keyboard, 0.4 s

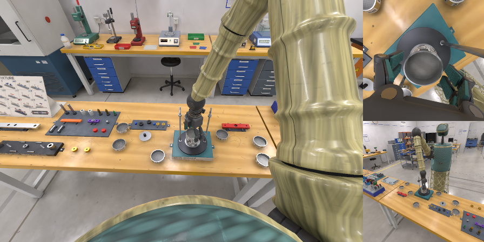R 67 646 524, 0 100 -1, 51 -1 -86, 94. Base. Head -15 46. Camera 781, 0 72 69, 100 0 0

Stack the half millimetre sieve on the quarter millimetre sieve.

> r23
